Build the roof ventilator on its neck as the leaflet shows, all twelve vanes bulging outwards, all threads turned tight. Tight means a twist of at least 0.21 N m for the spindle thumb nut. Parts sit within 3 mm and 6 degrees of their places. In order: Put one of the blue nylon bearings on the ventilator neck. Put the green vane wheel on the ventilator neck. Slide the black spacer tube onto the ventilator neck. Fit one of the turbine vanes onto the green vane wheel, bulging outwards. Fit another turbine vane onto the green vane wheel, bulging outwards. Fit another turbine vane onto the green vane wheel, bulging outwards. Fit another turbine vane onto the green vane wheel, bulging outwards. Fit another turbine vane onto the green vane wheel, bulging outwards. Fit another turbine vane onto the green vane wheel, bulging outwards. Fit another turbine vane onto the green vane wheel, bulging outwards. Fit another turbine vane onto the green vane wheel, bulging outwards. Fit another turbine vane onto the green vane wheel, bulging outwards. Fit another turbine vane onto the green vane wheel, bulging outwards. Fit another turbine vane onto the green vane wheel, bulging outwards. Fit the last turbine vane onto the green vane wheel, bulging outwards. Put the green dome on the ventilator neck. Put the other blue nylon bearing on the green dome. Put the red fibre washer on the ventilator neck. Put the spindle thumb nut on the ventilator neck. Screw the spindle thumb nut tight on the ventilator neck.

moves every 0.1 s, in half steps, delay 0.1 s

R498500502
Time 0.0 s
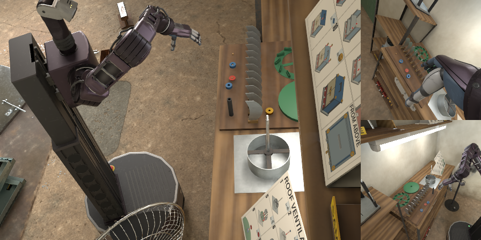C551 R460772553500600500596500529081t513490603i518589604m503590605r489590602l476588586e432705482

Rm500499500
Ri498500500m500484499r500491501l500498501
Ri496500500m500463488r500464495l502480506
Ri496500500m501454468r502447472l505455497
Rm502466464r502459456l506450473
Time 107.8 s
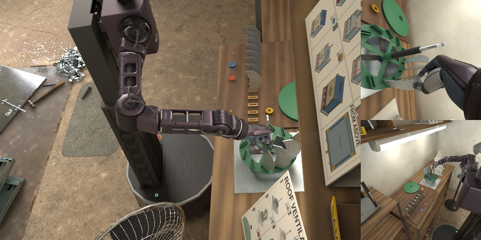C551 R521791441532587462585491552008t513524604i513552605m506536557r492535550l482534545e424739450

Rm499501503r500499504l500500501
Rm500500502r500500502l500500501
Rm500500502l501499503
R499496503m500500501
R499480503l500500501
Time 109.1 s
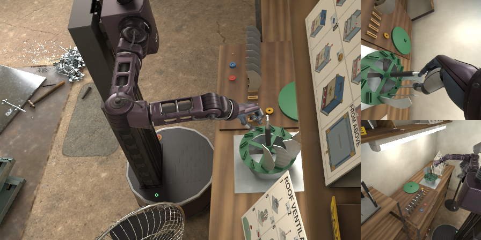C551 R515779458541587472568491573009t513524604i513555605m505536562r492534555l483533550e417736450

R499500597500472500500
R499504582500478500500
R500506584500478500500
R502510600500474500500
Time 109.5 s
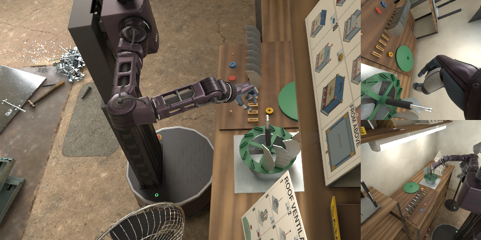C551 R514778478546586480552492585009t513524604i513555605m505536562r492534555l483533550e419737450

R503518619498472501500
R504528632496470501500
R505536635496472500500
R506544633496474501500
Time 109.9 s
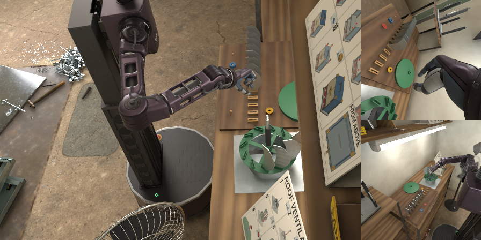C551 R514782499549586487537493593009t513524604i513555605m505536562r492534555l483533550e429740450

R508550632494476502500
R509556629494476502500
R508556626494478500500e601544545
R506552609494482500500
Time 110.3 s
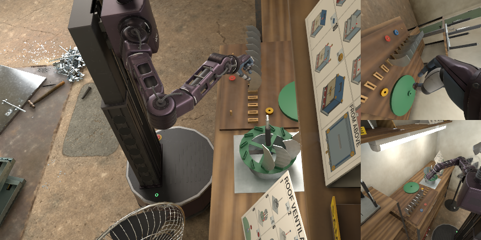C551 R516791524550586492521497598009t513524604i513555605m505536562r492534555l483533550e448748455

R504544588496486500500
R501538558498490501500
R499530530
R497518510
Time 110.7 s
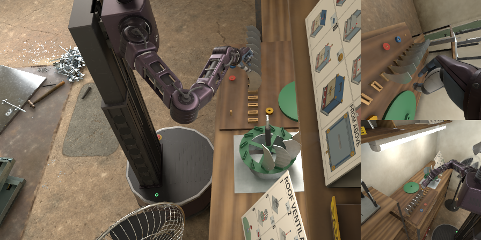C551 R517800542550586495511500599009t513524604i513555605m505536562r492534555l483533550e462755463

R499508503
R499502503
hold
hold
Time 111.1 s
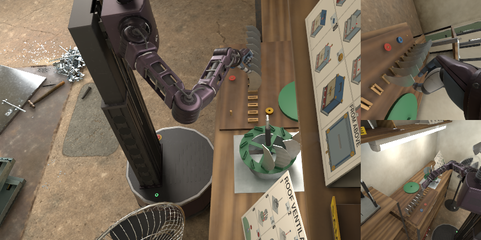C551 R517803543550587495510500599009t513524604i513555605m505536562r492534555l483533550e463757464

hold
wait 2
R502512499
R504526499t500504500i500495500
R502536499
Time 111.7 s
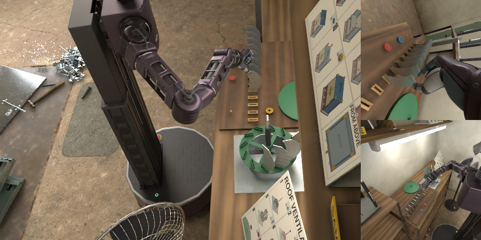C551 R517804543550587495510500599009t513524604i513555605m505536562r492534555l483533550e463757464

R501532502t500504500i500495500
R499520503t500504500i501494500
Rt500504500i501495500
Rt500504500i501494499
